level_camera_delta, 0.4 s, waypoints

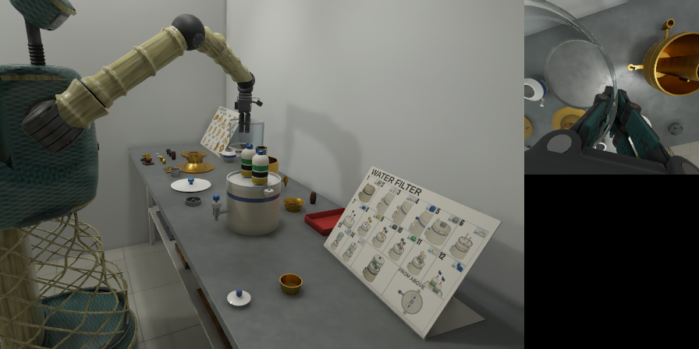R -75 302 1662, 0 100 0, -9 0 -100, 6. Base. Camera 557, 1 31 95, 100 -4 0

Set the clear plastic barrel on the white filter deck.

R527430408500447499494 B500500500
